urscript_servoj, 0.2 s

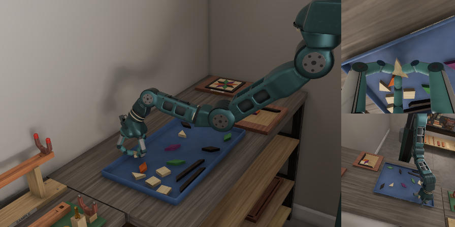R joints -15 44 62 16 -70 156, 641 184 39, 0 0 -100, -78 -63 0, 20, tips 0 -18 136, 15 9 136, -16 9 136. Torso joints 664. Base. Camera -191 1090 791, 53 -73 -43, -82 -57 -5
servoj([-0.2692, 0.7744, 1.0865, 0.2764, -1.2148, 2.7229])
rq_move(221)
set_thumb([0.000, -0.018, 0.136])
set_index([0.015, 0.009, 0.136])
set_middle([-0.016, 0.009, 0.136])
set_torso([0.664])
set_base([0.000, 0.000, 0.0000])

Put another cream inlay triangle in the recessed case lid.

servoj([-0.2393, 0.7863, 1.0870, 0.2872, -1.2409, 2.7085])
rq_move(225)
set_thumb([0.000, -0.018, 0.135])
set_index([0.014, 0.008, 0.135])
set_middle([-0.015, 0.008, 0.135])
set_base([0.000, 0.000, 0.0004])
